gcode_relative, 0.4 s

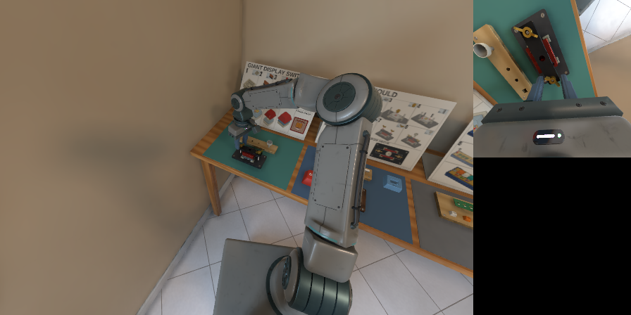R 561 212 70, -1 1 -100, -77 64 1, 35. Base. Camera 0 160 635, 64 8 -76, 13 -99 0

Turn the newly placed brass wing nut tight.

G91 G1 X-0.3 Y0.7 Z-0.2 A0.0 B0.0 C0.0 S0.0
